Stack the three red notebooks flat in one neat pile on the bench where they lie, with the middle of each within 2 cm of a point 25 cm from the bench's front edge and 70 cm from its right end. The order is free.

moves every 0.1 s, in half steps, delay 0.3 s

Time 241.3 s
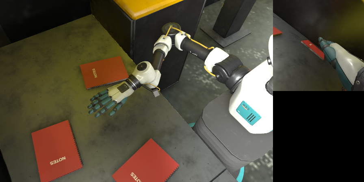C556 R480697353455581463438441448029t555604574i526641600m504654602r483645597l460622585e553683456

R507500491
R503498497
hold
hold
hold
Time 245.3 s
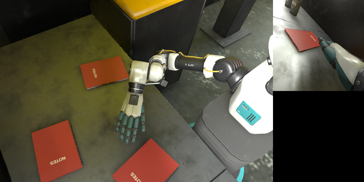C556 R509700340501594467482467407029t555604574i527641600m504654602r483645597l460622585e544708436

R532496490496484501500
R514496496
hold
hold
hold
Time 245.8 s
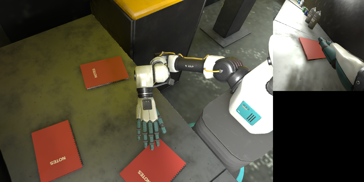C556 R522699335507593463505463407029t555604574i527641600m504654602r483645597l460622585e544709434

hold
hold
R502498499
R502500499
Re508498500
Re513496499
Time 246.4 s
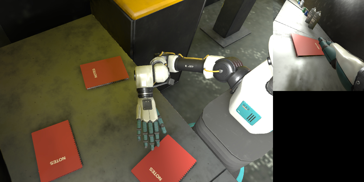C556 R522699335508593463505463407029t555604574i527641600m504654602r483645597l460622585e544710434

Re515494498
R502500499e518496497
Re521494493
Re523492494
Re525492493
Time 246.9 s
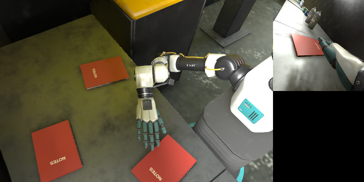C556 R523699335508593463505462407029t555604574i527641600m504654602r483645597l460622585e546709433

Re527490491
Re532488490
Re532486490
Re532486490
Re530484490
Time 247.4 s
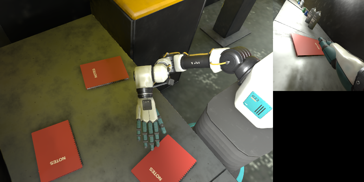C556 R522699335508592463505462408029t555604574i527641600m504654602r483645597l460622585e551708431

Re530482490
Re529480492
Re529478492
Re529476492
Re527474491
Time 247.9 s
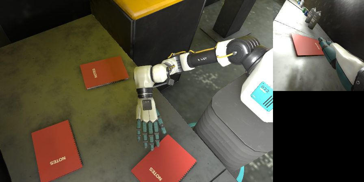C556 R522699335508593463505462407029t555604574i527641600m504654602r483645597l460622585e560704427

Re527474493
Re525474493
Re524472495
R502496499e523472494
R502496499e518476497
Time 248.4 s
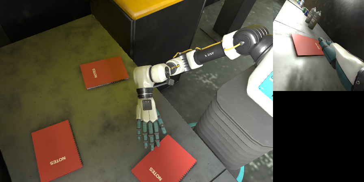C556 R523700335508593463505462407029t555604574i527642600m504654602r483645597l460622585e567699424

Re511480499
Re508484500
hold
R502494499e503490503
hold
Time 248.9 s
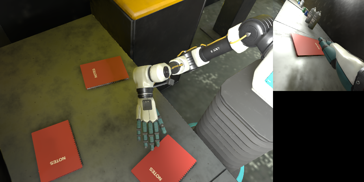C556 R523700335508593463505463407029t555604574i527642599m504654602r483645597l460622585e572693422

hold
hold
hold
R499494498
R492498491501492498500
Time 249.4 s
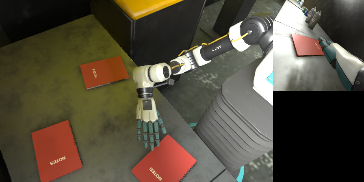C556 R523699335508593463505463407029t555604574i527642599m504654602r483645597l460622585e574691421

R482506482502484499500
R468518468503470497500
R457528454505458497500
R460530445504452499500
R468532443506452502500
